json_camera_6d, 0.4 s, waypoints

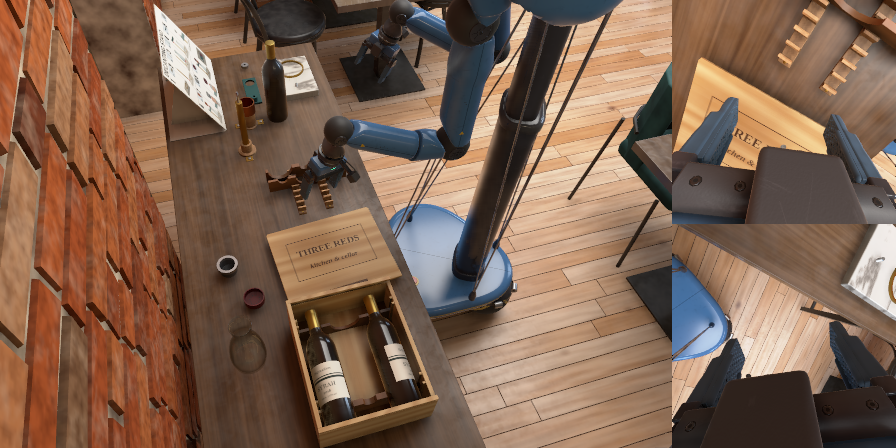R 114 -513 1759, -37 55 75, -76 -65 10, 91. L -48 -102 1498, -24 58 78, 78 -35 51, 91. Base. Camera 1264, 0 -61 -79
{"right": {"position": [0.114, -0.513, 1.759], "rotation": [-0.541, 0.532, -0.652, -0.755, -0.648, 0.099], "gripper": 0.091}, "left": {"position": [-0.048, -0.102, 1.498], "rotation": [-0.573, -0.731, 0.369, 0.782, -0.354, 0.513], "gripper": 0.091}, "base": [0.000, 0.000, 0.000]}

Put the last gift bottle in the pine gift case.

{"right": {"position": [0.113, -0.512, 1.759], "rotation": [-0.541, 0.533, -0.651, -0.756, -0.647, 0.100], "gripper": 0.091}, "left": {"position": [-0.075, -0.221, 1.587], "rotation": [-0.585, -0.811, 0.024, 0.660, -0.459, 0.595], "gripper": 0.091}, "base": [0.000, 0.000, 0.000]}
